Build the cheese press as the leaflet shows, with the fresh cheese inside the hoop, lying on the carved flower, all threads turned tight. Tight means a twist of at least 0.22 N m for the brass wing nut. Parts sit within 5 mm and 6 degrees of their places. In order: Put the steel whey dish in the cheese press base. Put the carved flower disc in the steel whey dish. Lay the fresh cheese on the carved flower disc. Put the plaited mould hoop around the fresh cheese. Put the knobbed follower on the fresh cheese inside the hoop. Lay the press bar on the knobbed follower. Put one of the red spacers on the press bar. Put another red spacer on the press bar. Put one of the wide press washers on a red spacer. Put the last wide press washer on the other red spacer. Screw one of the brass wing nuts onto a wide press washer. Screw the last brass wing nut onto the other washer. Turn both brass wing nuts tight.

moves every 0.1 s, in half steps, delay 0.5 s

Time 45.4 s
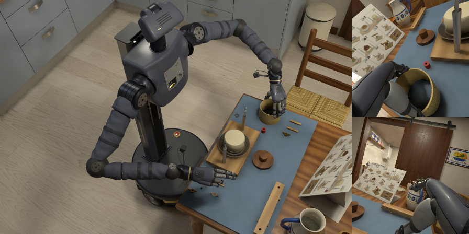C553 R526838425575564513564434460096t515488623i523601626m506606625r490540568l478539560e395812426 L596861533489599496474501597096t515516622i522391623m504392624r487396622l473398603e560806628

hold
hold
hold
hold
hold
hold
hold
hold
hold
hold
hold
Lt500470506i499515504m501507501r500504501
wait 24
R517510495505494503500t500506502i500499500m500497500 L495482491
R534522488511490509500t500517502i500491500m500489500 L491460478i499513504
R547534484517486514500t500517501i500491499m500488500 L483452449e519498473
R555542481520482517500i500493499m500488500 L469456426500500500500i499508501m500512502r502507502l500502501
R561544488520480517500t500510499i500491499m500488500 L463452417t500516497i500491498m499500500r500498499l500501500
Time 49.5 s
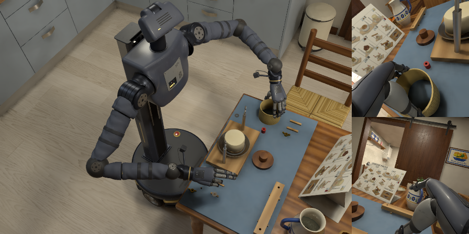C553 R526838425575564513564434460096t515488623i523602625m506606625r490540566l478539560e395812426 L596861532489599496474501597096t515517621i522391623m504393624r487397622l473398603e560806628

R564542498520482517500i500490500m500488500e586494474 L462450422m500498500
R541526504514488511500t500509500i500497500m500498500r500500499l500500499e555500488 L475470453
Rt500501500i500499500m500499500r500501500e517498495 L492490486498500499500
Rt500504500i500497500m500497500
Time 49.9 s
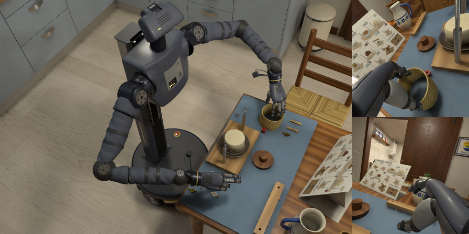C553 R535845422567569529574445461072t515505624i523592625m506594625r490540566l478539560e408809419 L591851522489599497474500597068t515488628i520409628m504400626r488400623l473398604e564806622

Rt500512499i500492500m500491499r500500498l501500498
Rt500498500i500498500m500497500r500499500l501500500
Rr500500501
Rr500500501 L502500501t500505498i500493497m500493498r500494499l499495497
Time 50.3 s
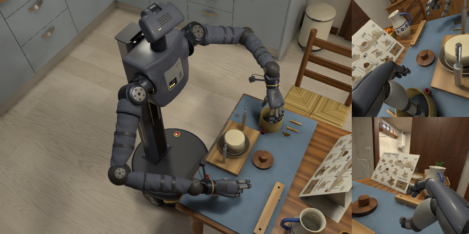C553 R544851423558570542581455463056t515514624i523585625m506586625r490540566l478539559e420808415 L586845511489599496474501597095t515508624i521399626m504398626r487397622l472399603e567808613

L509498510t500514494i500486494m500485494r500486494l500489493
L518498520t501516492i500484491m500484492l500489493
L527504527501500502500t500511493r500491495l500491493
L532512530t499504496i501490493r500495497
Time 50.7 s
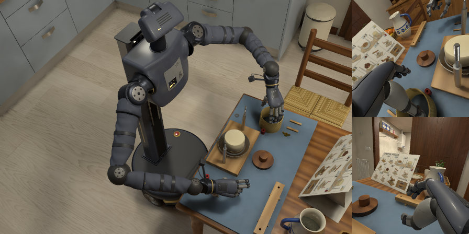C553 R544851423558570541581455463050t515515624i523580625m506580625r490540566l479539559e420808415 L586845511489599496474501597095t515509624i521399626m504398626r487397622l472399603e567808614

L528522525502498501500t500501499i500497498
L520526517
L509526510
L503520503
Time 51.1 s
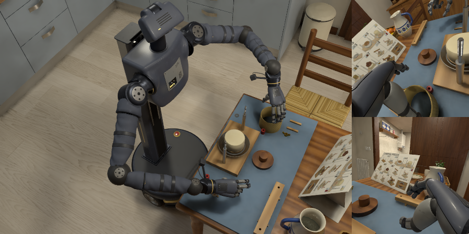C553 R544851423558570541581455463054t515512624i523581625m506581625r490540566l479539559e420808415 L590845515489599496474501597096t515524617i521384618m504382618r487383616l472386595e567807616

L500512500
hold
hold
L498514501
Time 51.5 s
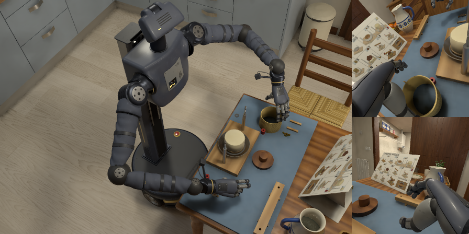C553 R544851423558570541581455463054t515512624i523581625m506581625r490540566l479539559e420808415 L595850519488599497474500596096t515525616i521381616m504380617r487380614l472386595e566808618

L496528501498502501500
L498534501
L500534500
L500528500
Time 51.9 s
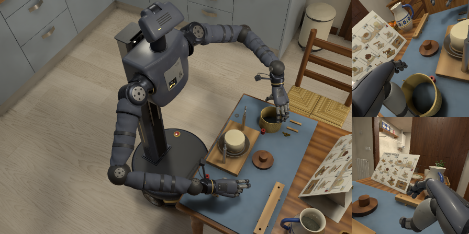C553 R544851423558570541581455463054t515512624i523581625m506581625r490540566l479539559e420808415 L595852519488599497474500596096t515525616i521381616m504380617r487380614l472386595e565808618

L500520500
hold
hold
hold
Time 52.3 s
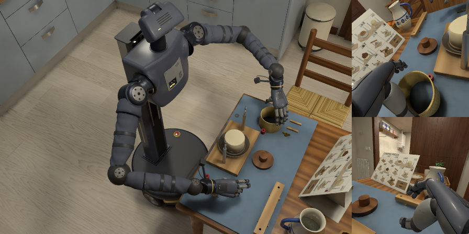C553 R544851423558570541581455463054t515512624i523581625m506581625r490540566l479539559e420808415 L594858519488599496475500597096t515525616i521381616m504380617r487380614l472386595e564810618

Lt500493504i500510506m500508506r500509506l500512508
Lt500488507i500513508m500512508r500513508
Li500513507m500513506r500513506
Lt500493504m500507503r500507502
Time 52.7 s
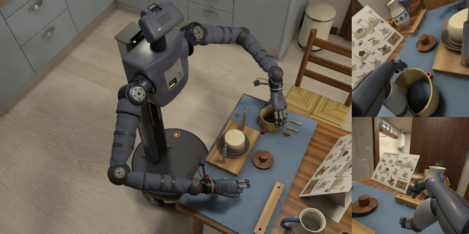C553 R544851423558570541581455463054t515512624i523581625m506581625r490540566l479539559e420808415 L594861519488599496474500597096t515525616i521381616m504380617r487380614l472386595e564812617

Li500503501m500501500r500505500
Lt500484505i500507502m500502500
Lt500474506i500512504m500505500
Lt500467506i499516505m500507501
Lr501504501
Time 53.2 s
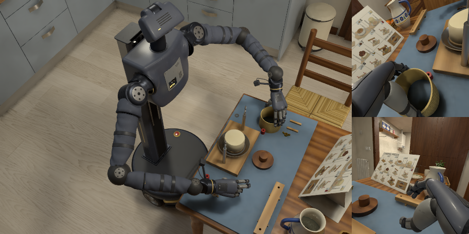C553 R544851423558570541581455463054t515512624i523581625m506581625r490540566l479539559e420808415 L594861519488599496474501597096t515518621i521391623m504392624r487394621l473401605e564811617

L500504500
Lm500507501
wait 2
L494478493
L489452484
L478430467t500470505m501507501r500505501
